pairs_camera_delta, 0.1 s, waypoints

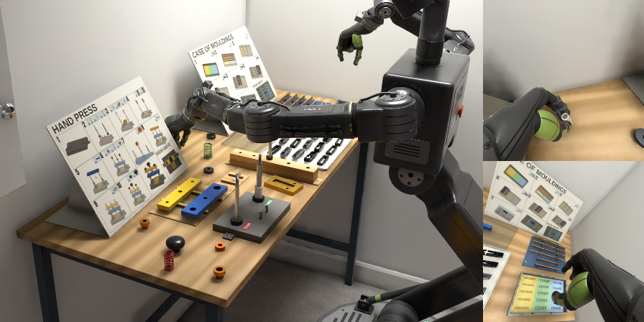R 360 -341 2108, -3 91 42, -69 -32 65, 27, tips 15 18 125, 15 76 126, 7 44 74, -10 40 66, -21 39 60. L -195 -58 1953, 3 70 71, 98 10 -15, 9, tips 15 -36 124, 23 -61 125, 6 -58 125, -10 -40 58, -21 -40 53. Base. Camera 828, 2 -90 -43

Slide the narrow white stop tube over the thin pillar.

R: position x=+0 y=+0 z=-1 rotation rx=+0.0 ry=-0.7 rz=+0.1 grip=+1 thumb thumb_x=+1 thumb_y=+0 thumb_z=+0 index index_x=+0 index_y=+0 index_z=+0 middle middle_x=-1 middle_y=+0 middle_z=-1 ring ring_x=+0 ring_y=+0 ring_z=-1 little little_x=+1 little_y=+0 little_z=-1 | L: position x=+41 y=-20 z=-32 rotation rx=+0.0 ry=+0.0 rz=+0.0 grip=-9 thumb thumb_x=+0 thumb_y=-7 thumb_z=-2 index index_x=-1 index_y=+4 index_z=-1 middle middle_x=+0 middle_y=+4 middle_z=-2 ring ring_x=+0 ring_y=-1 ring_z=-2 little little_x=+0 little_y=-1 little_z=-1 | base forward=+0 left=+0 turn_left=+0.0
